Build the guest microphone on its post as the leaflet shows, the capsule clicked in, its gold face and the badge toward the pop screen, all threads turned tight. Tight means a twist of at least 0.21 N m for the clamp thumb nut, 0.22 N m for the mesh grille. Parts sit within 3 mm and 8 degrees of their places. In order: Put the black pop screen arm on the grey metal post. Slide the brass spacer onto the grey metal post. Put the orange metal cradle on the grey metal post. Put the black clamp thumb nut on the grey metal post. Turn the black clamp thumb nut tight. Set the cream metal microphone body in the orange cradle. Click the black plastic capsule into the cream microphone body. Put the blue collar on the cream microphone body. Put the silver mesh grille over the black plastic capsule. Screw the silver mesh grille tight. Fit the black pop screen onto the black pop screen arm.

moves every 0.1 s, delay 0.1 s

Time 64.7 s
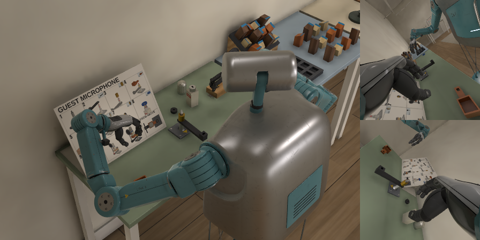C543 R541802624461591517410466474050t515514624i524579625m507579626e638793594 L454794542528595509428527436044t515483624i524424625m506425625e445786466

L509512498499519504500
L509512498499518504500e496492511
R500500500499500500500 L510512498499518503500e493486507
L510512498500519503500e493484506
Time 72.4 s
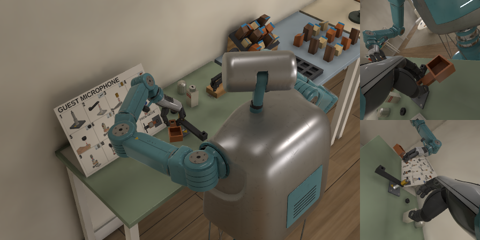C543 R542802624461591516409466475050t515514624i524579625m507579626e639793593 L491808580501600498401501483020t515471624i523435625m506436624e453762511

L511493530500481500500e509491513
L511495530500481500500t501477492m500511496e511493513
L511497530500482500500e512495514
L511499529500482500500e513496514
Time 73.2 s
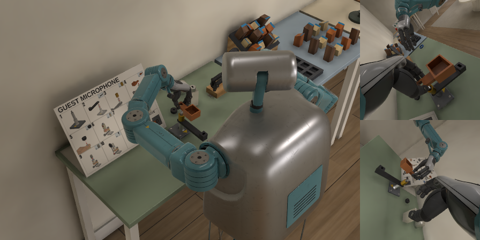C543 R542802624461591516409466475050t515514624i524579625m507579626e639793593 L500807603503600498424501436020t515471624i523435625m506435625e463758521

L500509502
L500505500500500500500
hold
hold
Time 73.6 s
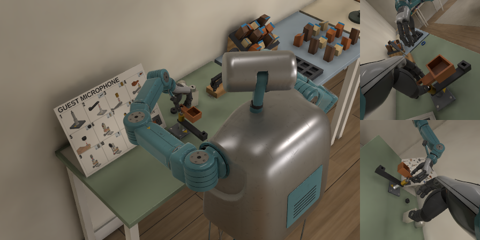C543 R542802624461591516409466475050t515514624i524579625m507579626e639793593 L501811605503600499426501432020t515471624i523435625m506435625e464761522

hold
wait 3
L500499500499500499500
L499500500498499498500
L499500501497499497500
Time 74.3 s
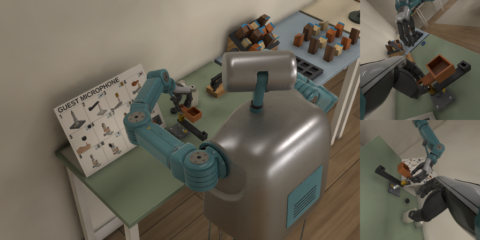C543 R542802624461591516409466475050t515514624i524579625m507579626e639793593 L501811604504600498427501432020t515471624i523435625m506435625e464761522

L499500501497499497500
L500501501497500498500
L500504500
L500505500
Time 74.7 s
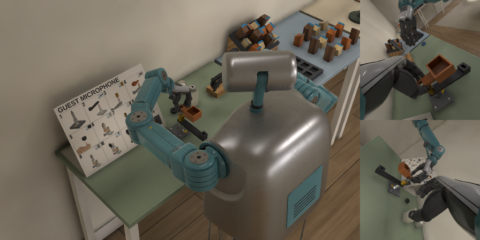C543 R542802624461591516409466475050t515514624i524579625m507579626e639793593 L501812605507600494427501432020t515471624i523435625m506435625e465761523

L499506500
L500506500
L500506500
L500506500
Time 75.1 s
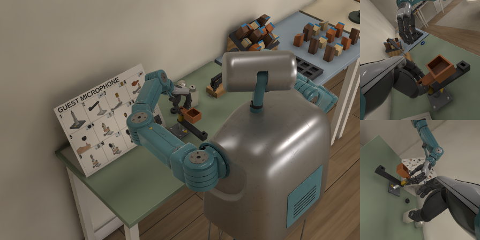C543 R542802624461591516409466475050t515514624i524579625m507579626e639793593 L500814605507600494427501432020t515471624i523435625m506435625e466763523

L500505500
L500505500
L500505500
L500506500
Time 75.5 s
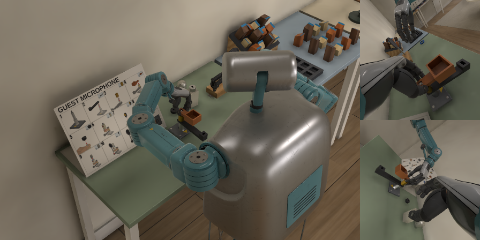C543 R542802624461591516409466475050t515514624i524579625m507579626e639793593 L500817605507600494427501432020t515471624i523435625m506435625e467764523

L500506500
L500505500
L500503500
hold
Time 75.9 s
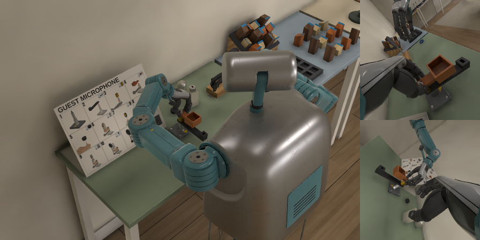C543 R542802624461591516409466475050t515514624i524579625m507579626e639793593 L501819605507600494427501432020t515471624i523435625m506435625e467765523

L499501500
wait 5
L500500500t502483494i500509497m499508497
Lt501494498i500503499m500503499
Lt500501500i500499500m500499500
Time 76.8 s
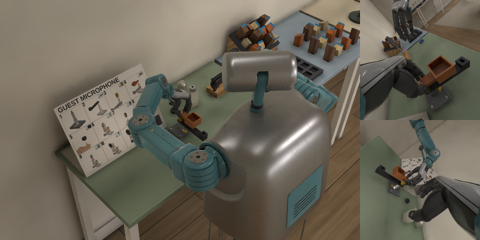C543 R542802624461591516409466475050t515514624i524579625m507579626e639793593 L501819605507600494427501432021t515471624i524435625m506435625e467765523

Lt500501500i499498500
Lt500502500i499498500m500498500
Lt500502500i500498500m500498500
L500500500t500506500i500495500m500494500
Li501495500m500494500
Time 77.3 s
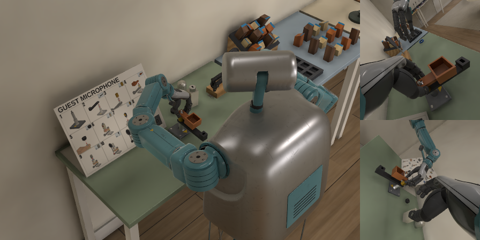C543 R542802624461591516409466475050t515514624i524579625m507579626e639793593 L500819605507600494427501431026t515474624i523433625m506433625e467765523

Lm500496500
hold
Li500499500
Lt500501501
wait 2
L500490500
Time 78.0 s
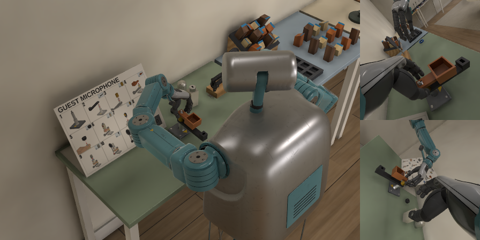C543 R542802624461591516409466475050t515514624i524579625m507579626e639793593 L500819605507600494427501432037t515480624i524427625m506427625e467765523

R498501500 L499480499501499499500
R486502502499500497500 L496473496501494497500
R472504505498500495500 L492472492501489495500e476487482
R459507509497500492500 L484472486502485494500e468487472
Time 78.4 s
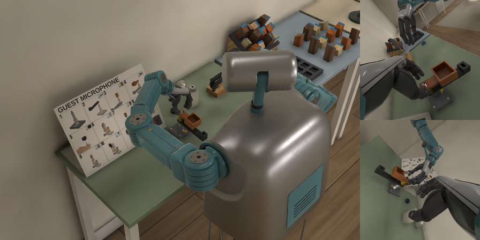C543 R540803624463591516409467475050t515514624i524579625m507579626e637793595 L500812604509599495430502429037t515480625i524427625m506427625e464763522

R450511511496500490500 L479475479503484493500e465490463
R445512512496501490500 L476478475504483492500e466493458
R444515511496501490500 L475482473504483492500
R445518510496500489500 L474485472504484493500
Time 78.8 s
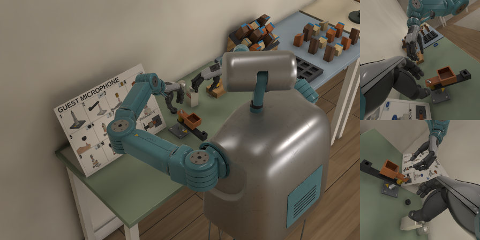C543 R520807629475596510405478477050t515514624i524579625m507579626e614793606 L492801597519598502449512415037t515480625i524427625m506427625e450758507

R447522510496500489500 L474486471504484493500
R451528509496500489500 L473488470505483494500
R458533508496500490500 L473490470505483494500e485495450
R472534505497500493500 L473492470505484494500
